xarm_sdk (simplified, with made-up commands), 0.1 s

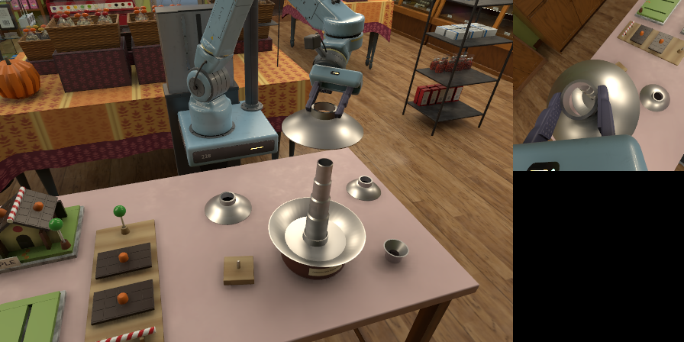R 586 133 364, 58 -58 -57, -71 -71 0, 51. Base. Camera 1188 -168 676, -78 23 -59, 29 96 0
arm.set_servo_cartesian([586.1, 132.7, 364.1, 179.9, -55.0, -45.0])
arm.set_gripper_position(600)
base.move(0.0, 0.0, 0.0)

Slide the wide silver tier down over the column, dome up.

arm.set_servo_cartesian([633.3, 119.6, 352.0, 180.1, -55.2, -45.0])
arm.set_gripper_position(491)
base.move(0.0, -0.1, 0.0)
